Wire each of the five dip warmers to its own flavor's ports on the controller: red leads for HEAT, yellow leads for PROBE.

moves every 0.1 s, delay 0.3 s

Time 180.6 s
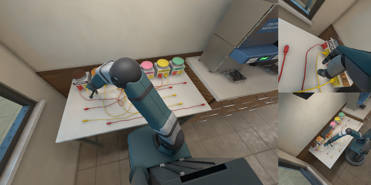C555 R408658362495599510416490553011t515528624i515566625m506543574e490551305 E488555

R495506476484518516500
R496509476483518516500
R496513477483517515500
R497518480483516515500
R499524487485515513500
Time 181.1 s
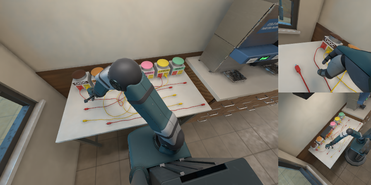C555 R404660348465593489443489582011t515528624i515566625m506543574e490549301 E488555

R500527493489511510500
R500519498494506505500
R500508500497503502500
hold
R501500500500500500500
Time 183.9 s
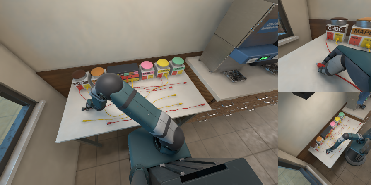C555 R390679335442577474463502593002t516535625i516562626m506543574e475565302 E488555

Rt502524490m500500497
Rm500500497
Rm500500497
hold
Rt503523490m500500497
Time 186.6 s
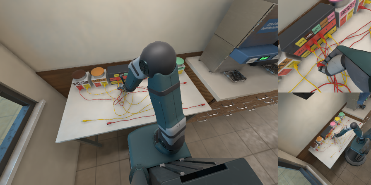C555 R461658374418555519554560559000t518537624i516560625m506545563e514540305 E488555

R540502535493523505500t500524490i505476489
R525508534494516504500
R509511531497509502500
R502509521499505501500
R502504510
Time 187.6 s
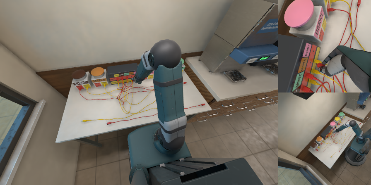C555 R486661400430551551564575514001t516537624i516560625m506545563e521544316 E488555

R500500500500500500500t501512496
hold
hold
hold
hold
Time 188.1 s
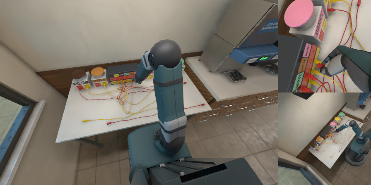C555 R486661400430551551564575514002t515536624i516560625m506545563e521544316 E488555

R499501505502498499500
R498502510503496498500
R498502511502496498500
R498501510
R498501508
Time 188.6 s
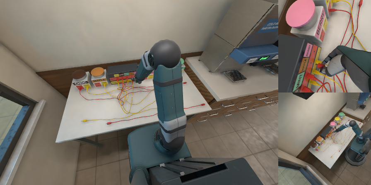C555 R486661401430550550565574516001t515536624i516560625m506545563e521544317 E488555

R499500507501500500500
R499499505
R500499503t502511496
R500500502
hold
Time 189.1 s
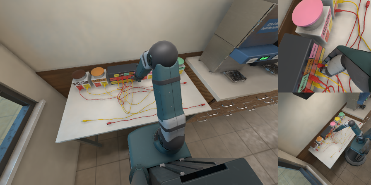C555 R485662406429551549565573519001t514536624i516560625m506545563e520547319 E488555

Rt503514495i502486495
Rt504517494i503484494
Rt504520492i503480492
R499499502497502501500t504522491i504478491
R498498503495504501500t505525490i505476489
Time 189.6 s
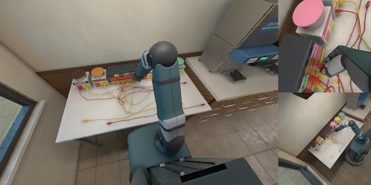C555 R485662406429550549565573519001t514536624i516560625m506545563e520547320 E488555

R497498505495504501500
R497499506496503501500t505524490
R497499507497503501500
R497499507497503501500
R497498508497503501500
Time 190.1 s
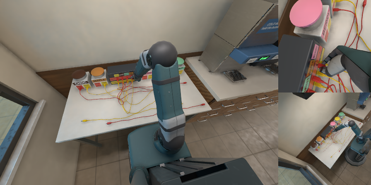C555 R484661407431553549565575511000t514537624i516560625m506545563e520547320 E488555

R497498509
R497499509
R497500509500500500500
R497501508
Rt509523491
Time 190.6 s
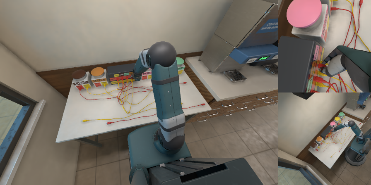C555 R484661409433555549565576505000t513538623i516560625m506545563e519548321 E488555

R497500507
hold
Rt506523490
hold
Rt504518493i503481493
R497500504t502506498i501493498
R498500501t501498500i500501500
R498501500t501496501i500502500
R499501498t501495500i500503499
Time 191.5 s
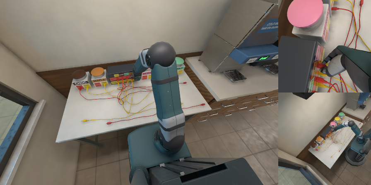C555 R484661409433555549565576504000t511538623i515561625m506545563e519548322 E488555

hold
Ri500502500
Rt500499500
Rt502497501i500500501m500499505
R502498499t502496501m500498507
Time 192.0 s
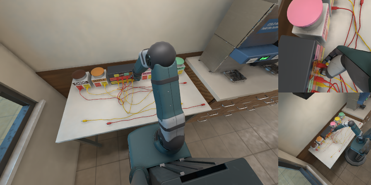C555 R483661408432555549565576505007t512533623i515565625m506545563e519548321 E488555

R511492492501499499500t502497501m500499504
R522486485502496497500m500500506
R532486478505489493500m500500505
R539490476507483488500t501499500
R540495478507479485500
R538499482507477484500m500501502
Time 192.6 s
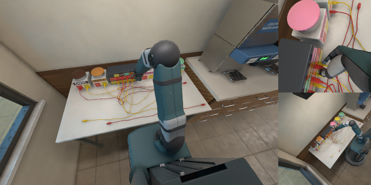C555 R488658405432556549566574507010t514529624i515565626m507543569e522544317 E488555

R538500488507477483500
R539500492507478482500
R540500496506479481500
R540500498505479480500
R541499500505479480500
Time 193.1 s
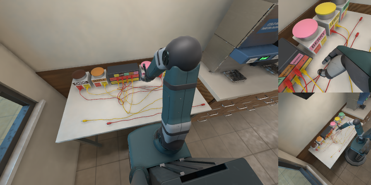C555 R508656394434568531574552543011t515528624i515565626m507544574e531538308 E488555

R541499502504479479500
R540499503504479479500
R540500504503480479500
R540500504502480478500
R539500504501480478500
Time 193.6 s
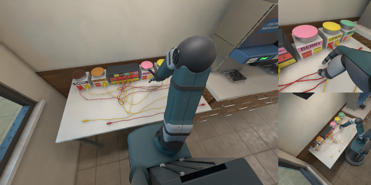C555 R530656392454587516563520575011t515528624i515565626m507544575e537537306 E488555

R538501503501480478500
R537502502500481478500
R537503501500481478500
R537504501499481477500
R536506499498481477500
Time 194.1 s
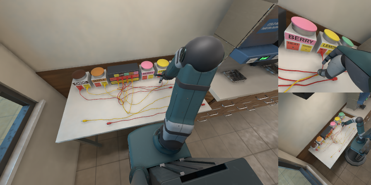C555 R551657394487599508534497594011t515528624i515565626m507544575e543538307 E488555

R535509497498481477500
R532514496498482478500
R527520496497483479500
R518526497497485483500
R508529498498489488500
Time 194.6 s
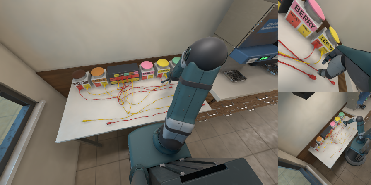C555 R571660394526596508497493600011t515528624i515565626m507544575e548540310 E488555

R503520499500494493500
hold
hold
R500500500
hold
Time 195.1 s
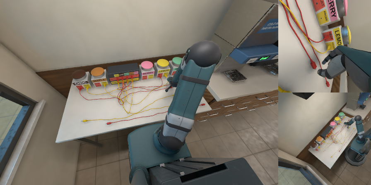C555 R580672393549586513473500596011t515528624i515565626m507544575e553546319 E488555

hold
hold
R497500494499500500500
R495501489499499500500
R495506491
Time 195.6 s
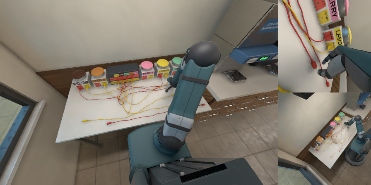C555 R580672393549586514473500596011t515528624i515565626m507544575e553547320 E488555

R497511496
R498512504500499500500
R497510509
R497510507500499500500
R498512502
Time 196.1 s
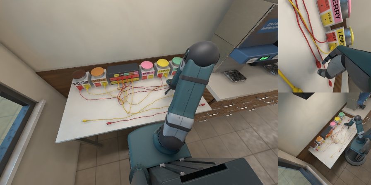C555 R578675390549586513472501596011t515528624i515565626m507544575e552547320 E488555

R500508500
hold
hold
Rt500505500i500495500
hold
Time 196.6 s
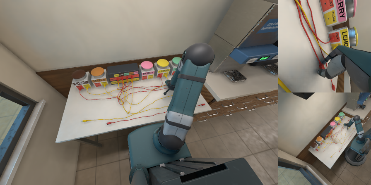C555 R578679393549586514471501596011t515528624i515565626m507544575e553551325 E488555

R500502500i501494500
Rt500504500i501493499
Rt500504500i501492499
Rt500504500
Rt500504499i501493498m500500499
Rt502514495i503484494m500500497
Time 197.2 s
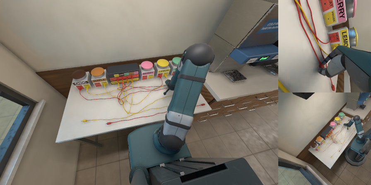C555 R577679393549586515471500596005t515533624i515561626m507544575e553551325 E488555

Rt503523491i505475489
Rt503525489i505474488m500500497
Ri505473488m500500497
Rm500500497
Rm500500497
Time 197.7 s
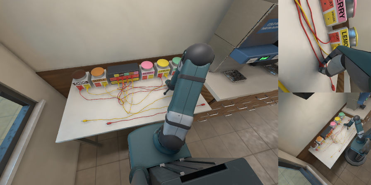C555 R577679393549586515471500596001t515535624i516559626m507544572e553551325 E488555

Rm500500497
hold
Rm500500497
R500500499
R499488499m500500497
R496474499499499500500
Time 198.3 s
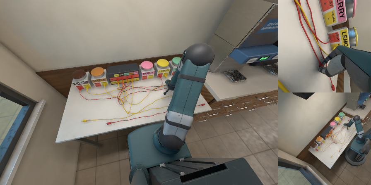C555 R577679393549586515471500596000t515536624i516559626m507544567e553551325 E488555

R482467497500496500500t502518494i503480492m500501497
R466468495500492500500t501511497i502487496
R454476494499490500500t501512496i502486495
R448485493499488500500t502516495i503483494
R444491493499486500500t503519493i503481492
